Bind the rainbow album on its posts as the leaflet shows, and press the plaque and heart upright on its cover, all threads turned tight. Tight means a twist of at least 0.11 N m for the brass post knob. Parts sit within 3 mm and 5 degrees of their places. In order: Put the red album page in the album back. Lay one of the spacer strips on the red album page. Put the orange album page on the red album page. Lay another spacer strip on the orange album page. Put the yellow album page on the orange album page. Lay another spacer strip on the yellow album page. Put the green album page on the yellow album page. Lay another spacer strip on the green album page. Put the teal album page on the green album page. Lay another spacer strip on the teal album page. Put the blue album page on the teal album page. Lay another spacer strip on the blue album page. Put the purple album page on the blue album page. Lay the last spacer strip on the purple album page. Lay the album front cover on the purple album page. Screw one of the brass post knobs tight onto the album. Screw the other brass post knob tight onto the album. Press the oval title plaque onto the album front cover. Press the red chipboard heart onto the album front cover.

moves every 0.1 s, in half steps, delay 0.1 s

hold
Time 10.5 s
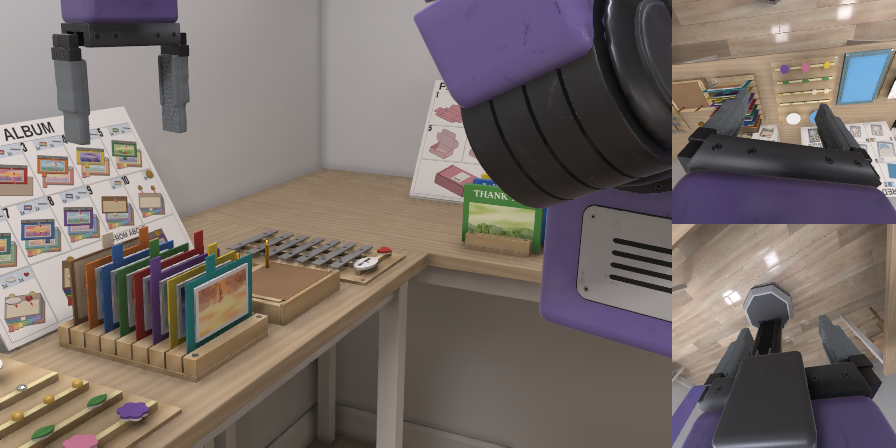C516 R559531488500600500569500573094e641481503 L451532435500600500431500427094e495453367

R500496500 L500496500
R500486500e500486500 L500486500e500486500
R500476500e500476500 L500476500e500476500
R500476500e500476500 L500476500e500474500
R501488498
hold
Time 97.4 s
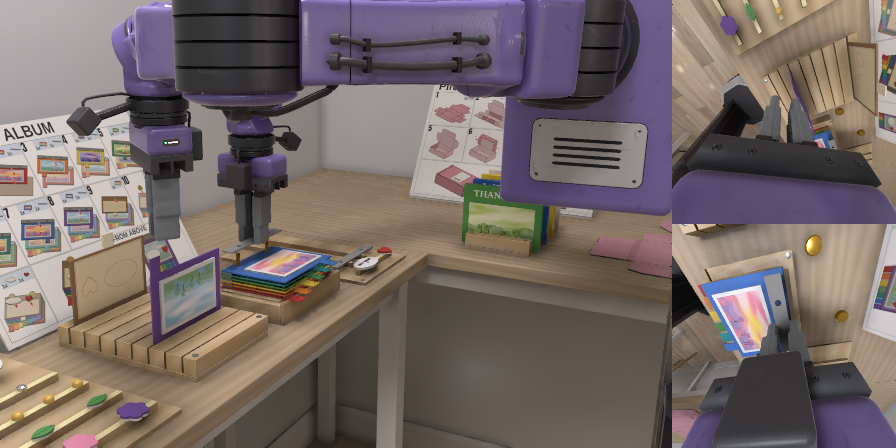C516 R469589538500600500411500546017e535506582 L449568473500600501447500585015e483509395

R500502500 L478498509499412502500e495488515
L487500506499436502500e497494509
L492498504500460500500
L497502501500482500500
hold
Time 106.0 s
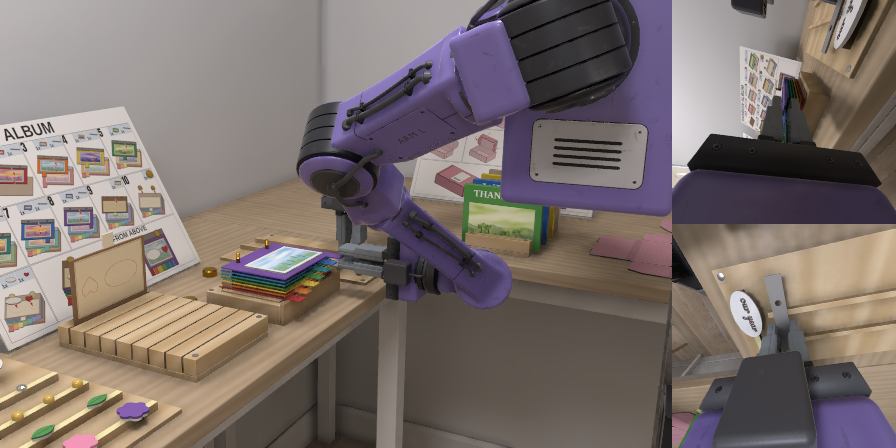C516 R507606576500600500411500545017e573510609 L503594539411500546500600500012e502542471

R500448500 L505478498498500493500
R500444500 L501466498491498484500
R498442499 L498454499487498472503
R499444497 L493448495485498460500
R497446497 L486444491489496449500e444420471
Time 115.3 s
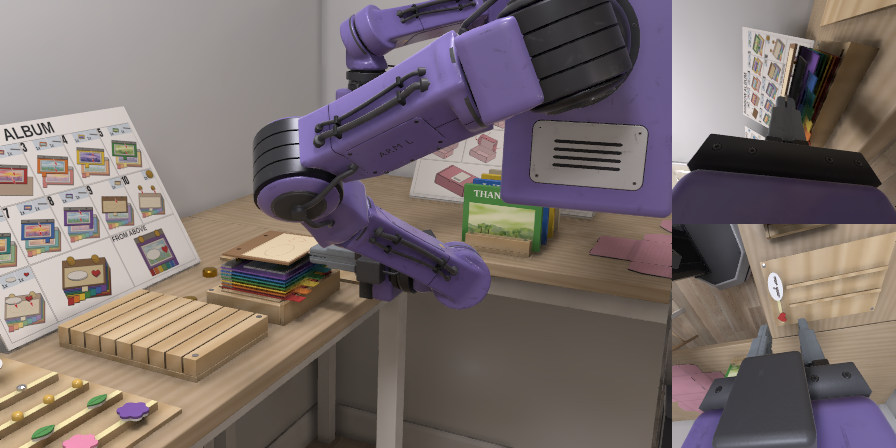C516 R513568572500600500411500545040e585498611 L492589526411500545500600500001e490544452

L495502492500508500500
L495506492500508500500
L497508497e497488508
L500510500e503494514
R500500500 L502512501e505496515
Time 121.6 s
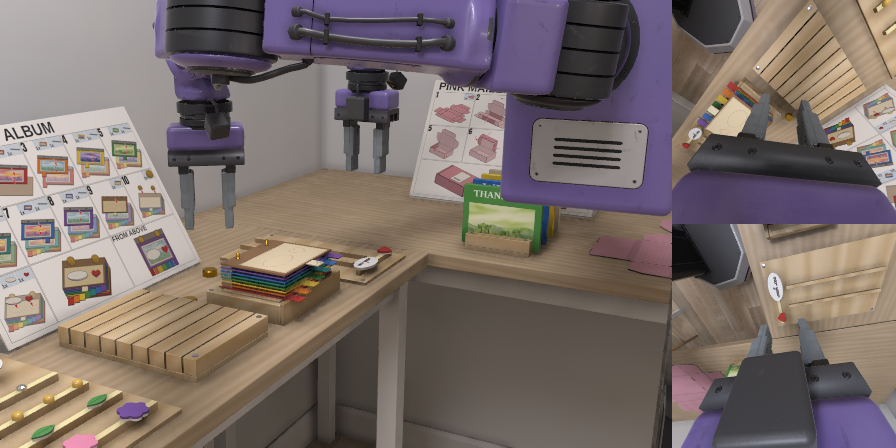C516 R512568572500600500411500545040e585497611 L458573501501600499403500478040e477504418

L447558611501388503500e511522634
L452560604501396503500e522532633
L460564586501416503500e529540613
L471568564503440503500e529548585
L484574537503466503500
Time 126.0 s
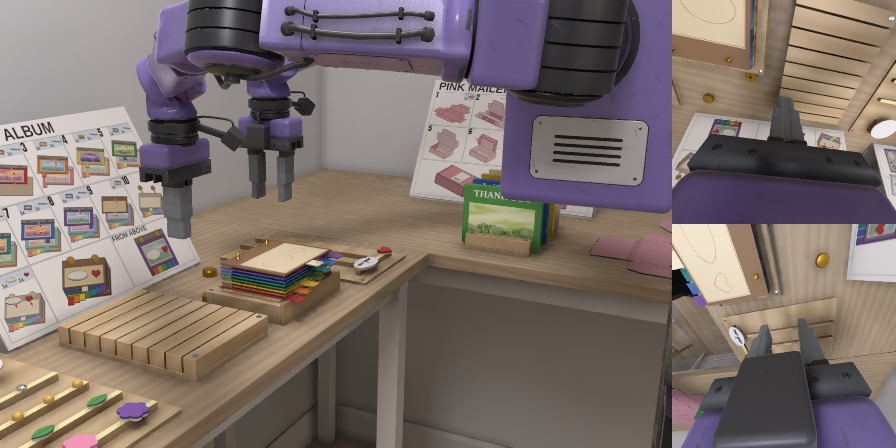C516 R474578565500600500411500545040e548500596 L446580513500600500454500411000e478506438

L499500497
R499500497500500500496 L499500497500500500536
R499500497500508500500 L499498496501498496500
R499500497500520500500 L500498494503494491500
R492500487500546500500 L500496483509482476500
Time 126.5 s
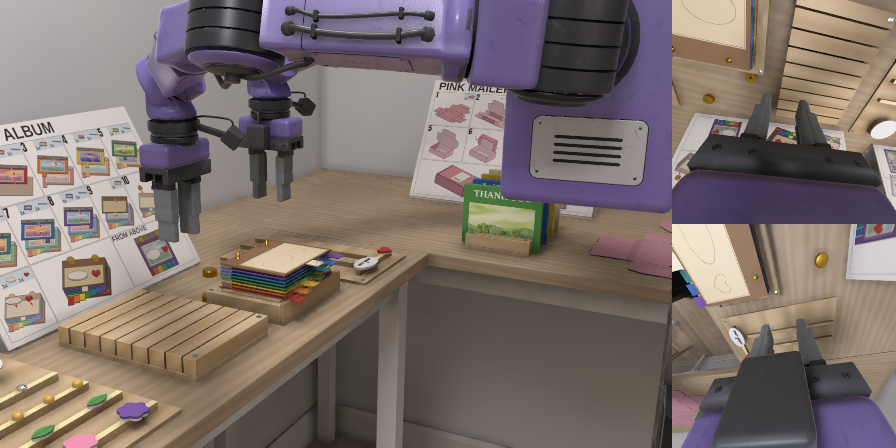C516 R474578565500600500412500548036e549500596 L446579513501600500455501411036e478506438

R480500467500572500500e473486473 L500494470515466452500
R464498442500596500500e455482454 L498490459523448430500
R448498420500608500500e441482434 L498484453528436412500
R440500406501612498500e431486415 L497480456532430401500
R435500398500614500500e429490402 L495474460535426398500
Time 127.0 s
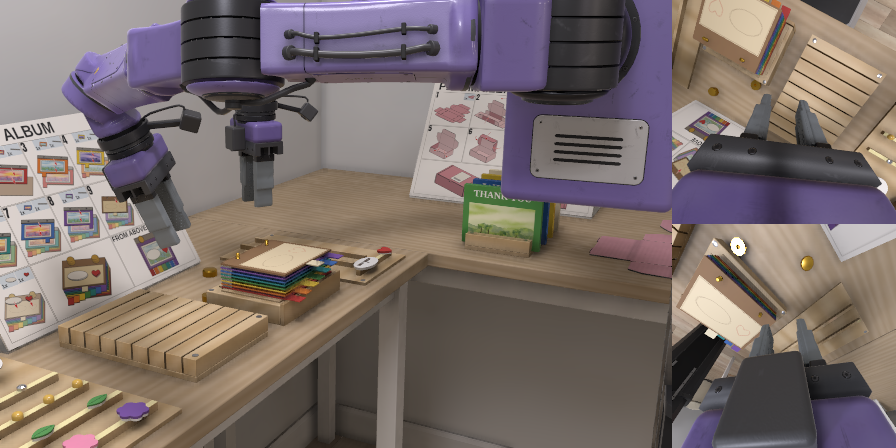C516 R467578555500600500456500590036e542496588 L446577506541589521492526404036e477511432

R438500397500612500500e436494396 L495474473536426396500
R440500402501610503500e446500397 L495472483536426396500
R448510415499592502500 L495474496536426396500
R459530436499568502500 L492474504534426395500
R474556459499542502500 L491478507530432405500
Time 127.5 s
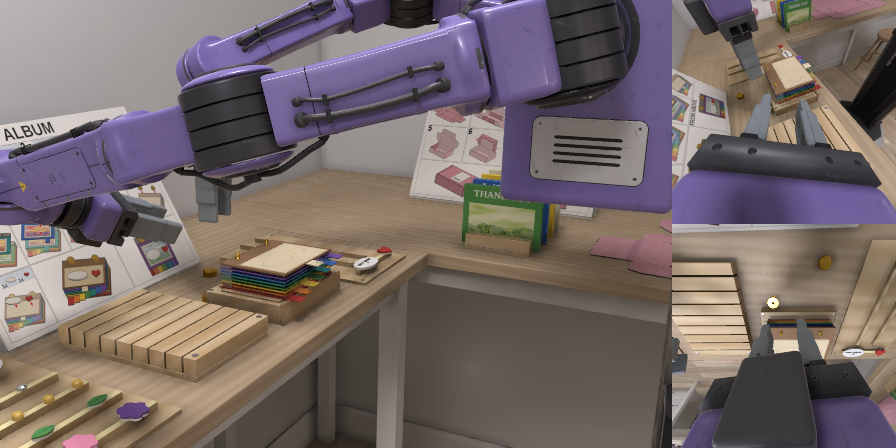C516 R454579534500600500533500594036e528496566 L445572502564532570565526429036e479527425

R488582481 L488482509527444418500
R498590495 L492488505519460443500
R501584503 L494494504510476465500
R501564503 L499496504505488485500
R501542503
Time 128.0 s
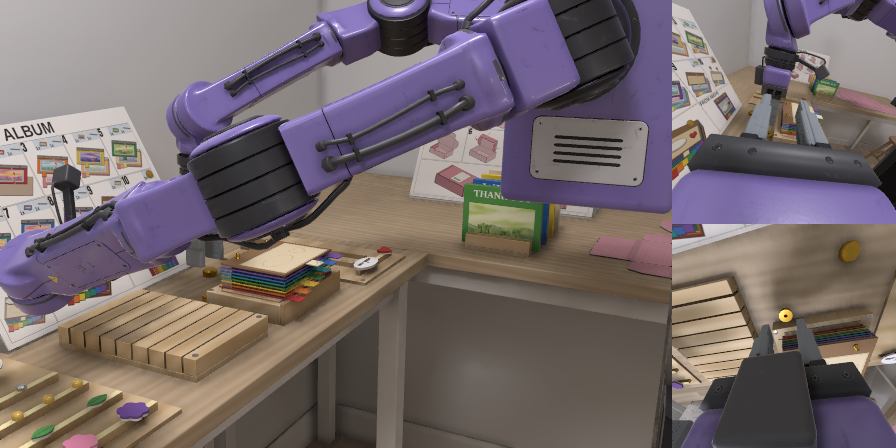C516 R452596530500600500546500589036e524506557 L443569503542493591591496458036e483537412

R502524501500500500500 L502500501
R499512502
hold
hold
hold
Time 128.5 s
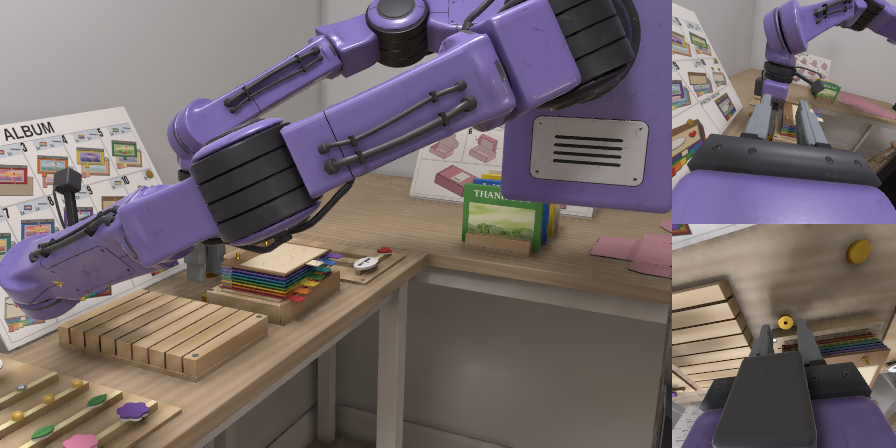C516 R452600530500600500546500589036e523510556 L443569503541491591591495459036e484538411

R502506501
R502516501
R502530501e501528498
R502538501 Le504506499
R503538503
R502528501
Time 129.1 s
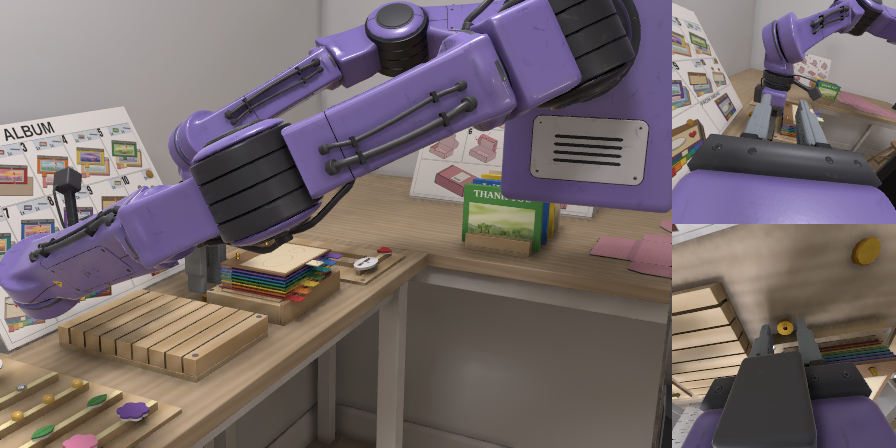C516 R452605530500600500546500589036e523514555 L443569503541491591591495459036e484538411

R501516503
hold
R500502500
hold
R500498500500500500464
R500498500
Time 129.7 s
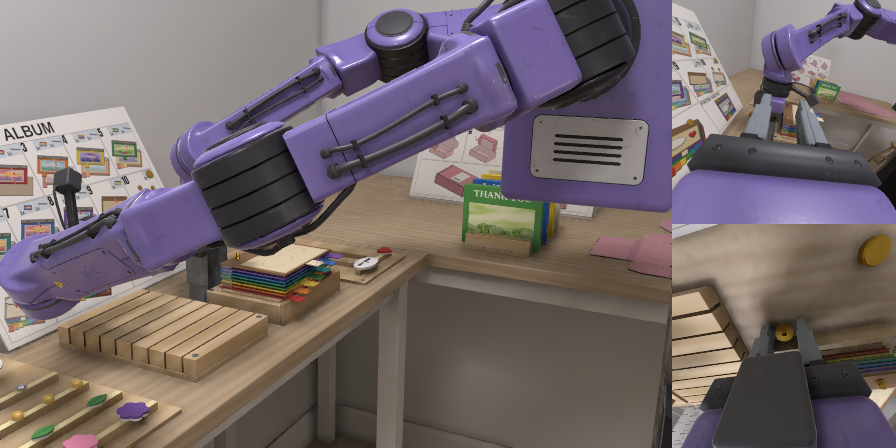C516 R452608530500600500546500589036e523516555 L443569503541491591591495459036e484539411

hold
hold
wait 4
R497490501
R497478501
R495456502
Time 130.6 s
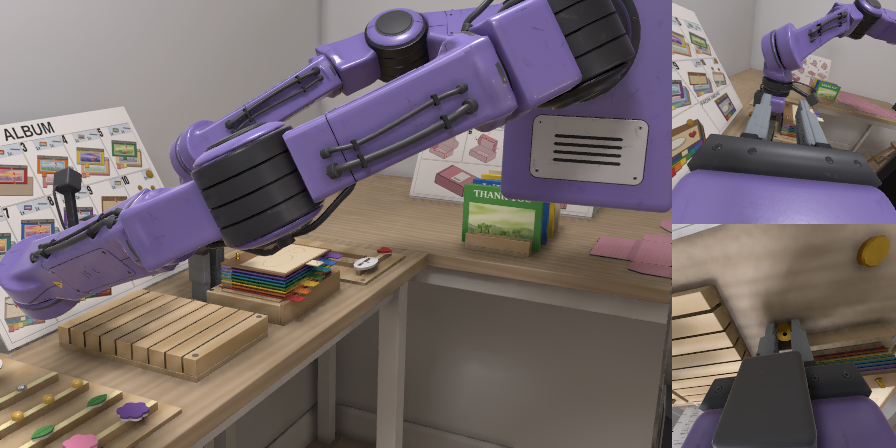C516 R452607531500600500546500589022e523516555 L443569503541491591591495459036e484539411

R497436501
R499416502497500501500
R502408501492500504500
R505404504475500510500e527436573
R508404507455500518500e550452614
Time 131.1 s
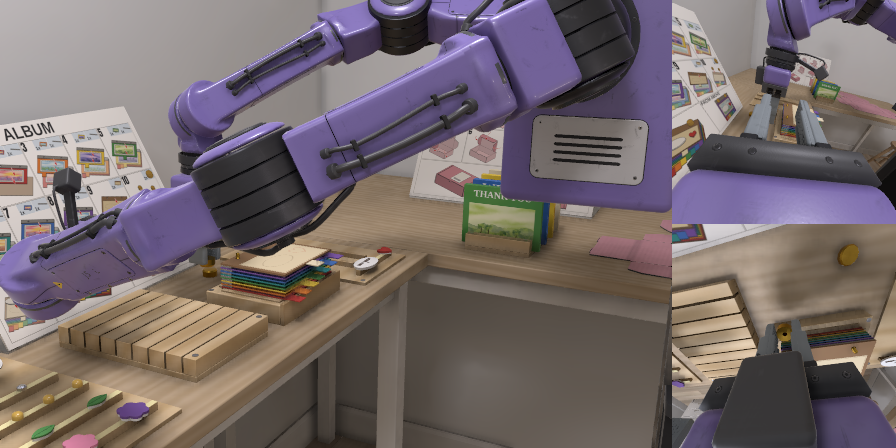C516 R451592531498600497546503589022e524506559 L443569503541491591591495459036e484539411

R515406516430500528500
R522408523410498538500
R526420529399500544500 L506498513
R526434533394500547500e632618635 L513496528
R522452533394502547500e617648589 L523494553
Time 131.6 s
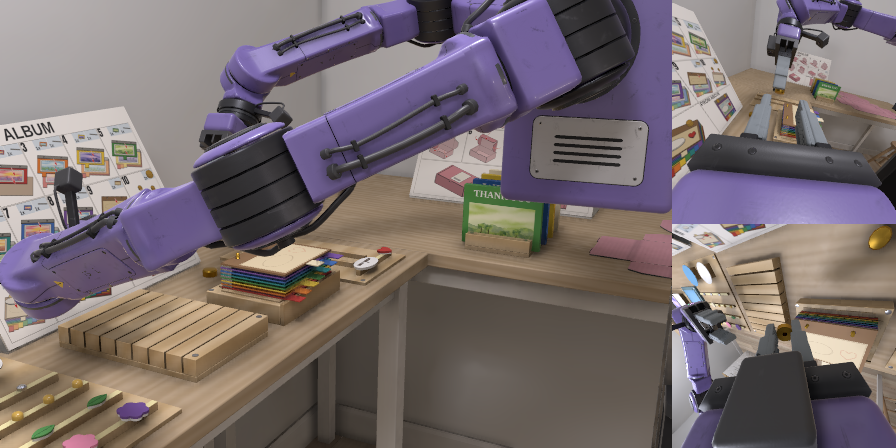C516 R455573534476579444537561570022e541503589 L443569504541491591591495459036e484539411

R516464531398502546500e599660544 L534492576
R510476525410502542500e568640507 L544490597
R506484519426504535500 L548490607
R503490510451504525500 L546490602
R501494504472502513500 L540492589
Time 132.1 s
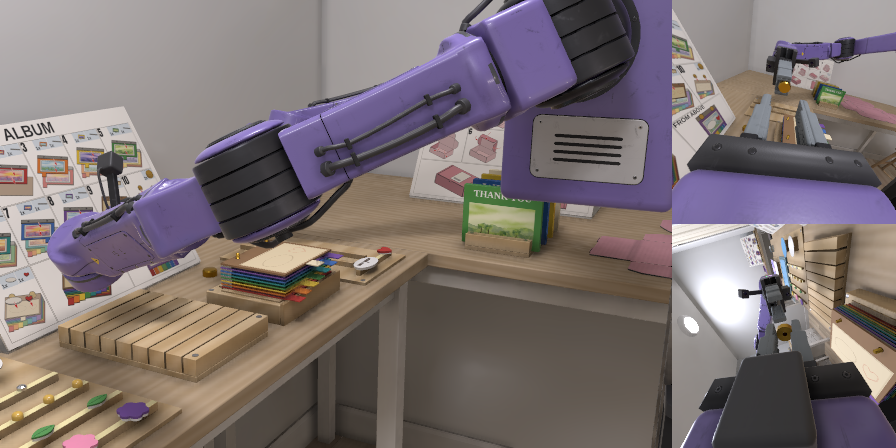C516 R458566539460518410512598514022e560532600 L452567523541491591591495459036e484539416

L529494561
L518496538
hold
hold
hold
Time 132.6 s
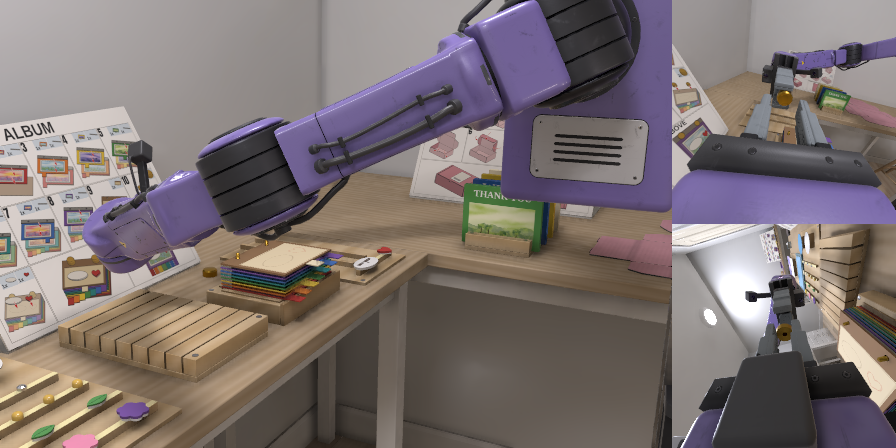C516 R458565539459509409508599506022e561537598 L457566534541491591591495459036e483539423

L502498505501500498500
L507498511
R500500500 L511496521
L514496526
L511494523
L507496515
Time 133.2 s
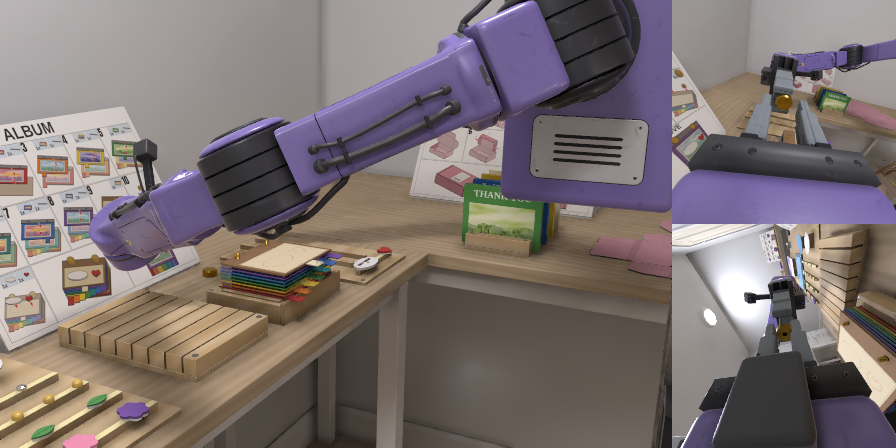C516 R458565539459509409508599506022e561537598 L458565537541491591591495459036e483539424

L504498508
hold
hold
L500500500500500500464
hold
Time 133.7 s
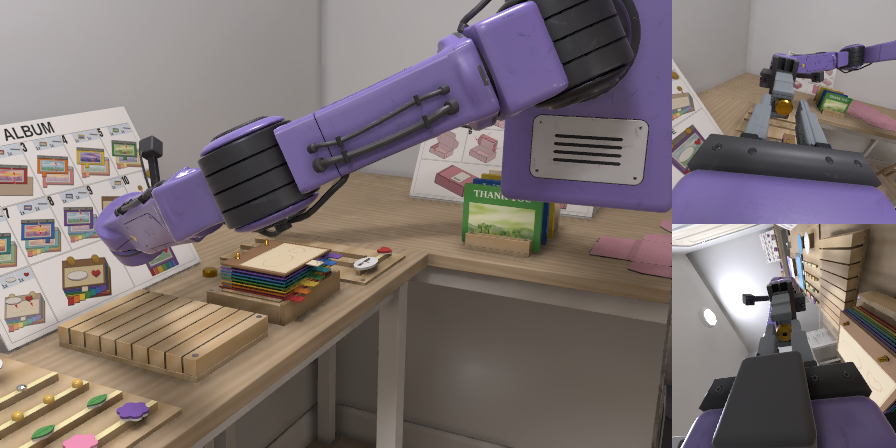C516 R458565539459509409508599506022e561537598 L459565539541491591591495459036e483539426

hold
hold
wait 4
R501500498500500500518
hold
hold
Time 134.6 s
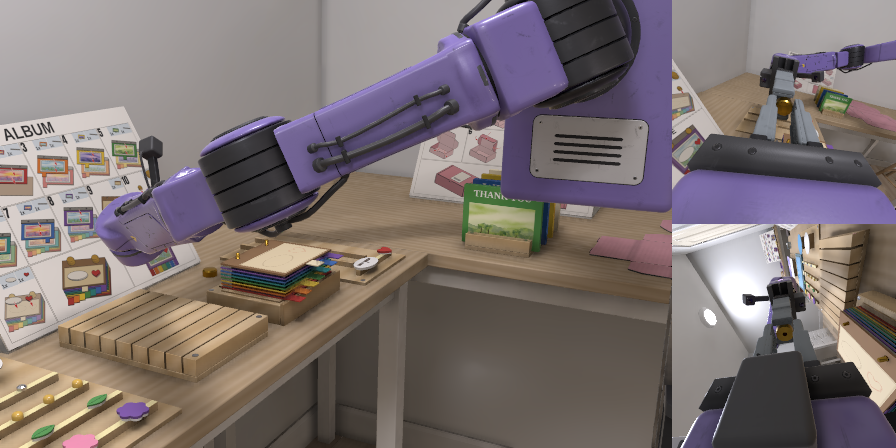C516 R458565539459509409508599506040e561537598 L459565539541491591591495459023e483539426

R500500500
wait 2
R501498503
R504498508
R508498518 L499500491
R513498528 L497502480
R514498531506496502500 L492506457495500502500
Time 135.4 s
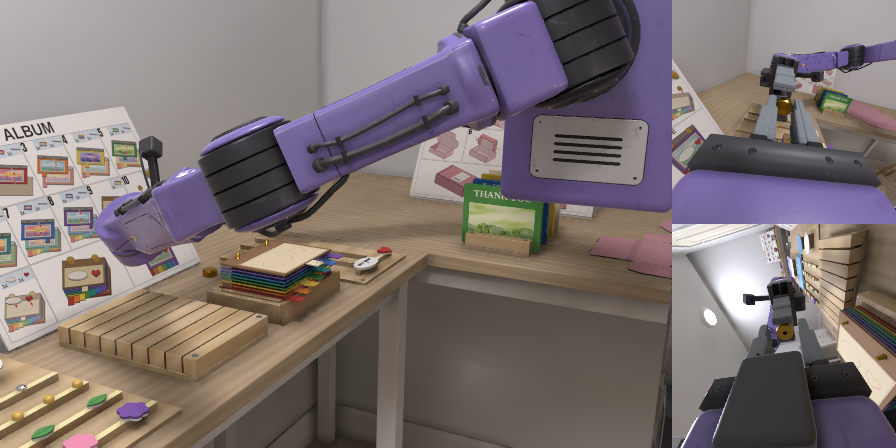C516 R459565540459509409508599506040e562537598 L459565538541491591591495459023e483539425

R513500524513488505500 L488512434487502508500e496484445
R505504515529474513500 L481518410470504519500e489456426
R497510509552456521500 L479528394450508531500e485424418
R486514514571440528500 L475534382429512544500e482388421
R476518525586430531500 L474540373411514553500e485366435
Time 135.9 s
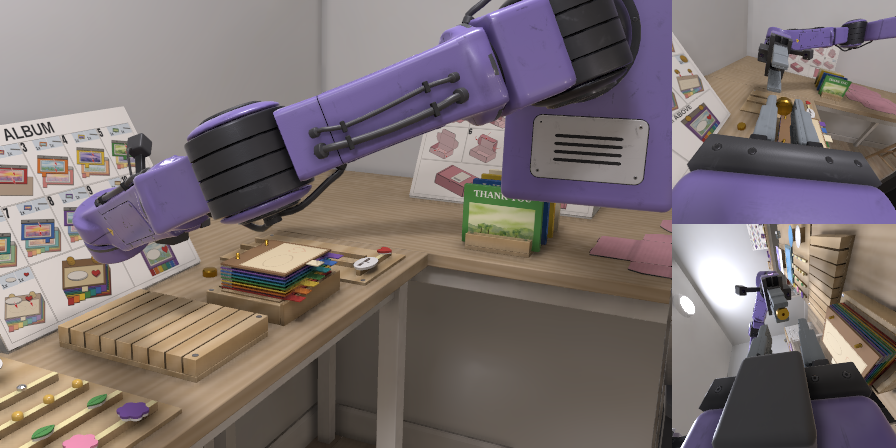C516 R461566545470521407500598522040e558533598 L456568524542509590591497458023e482533413

R468520535594426534500 L470540366400514559500e492356452
R461518543598424535500 L468540361395514562500e498360476
R460516547598422535500 L465534362394514564500e505364498
R460514547598422535500 L462528369397514562500e506374525
R465522545594424534500 L464520387405512557500e505392544
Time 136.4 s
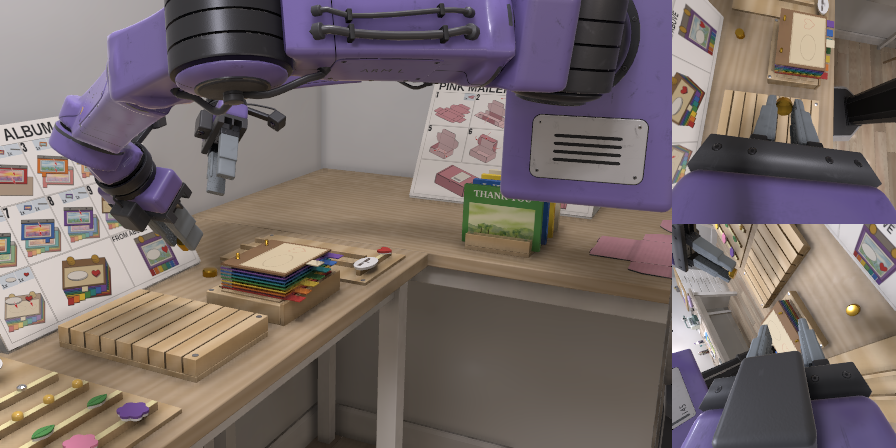C516 R454570553504575434452560565040e535518580 L450577496530579553586502449023e480504403

R470536540590428535500 L468510412421510548500e504416553
R480560531575438529500 L477504441443506535500
R489584519556454522500 L486500467467504522500
R494600511536472513500 L495500485483502511500
R497608503
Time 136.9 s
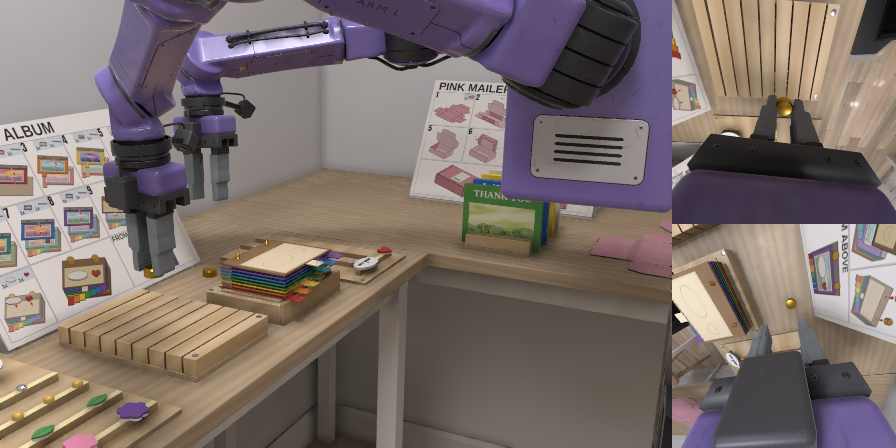C516 R448580561503600492414506550040e529512572 L445580478502600503582500443023e481487411

R501600498
R501582498e500548481
R501558498
R500536500499500502500
R501518498
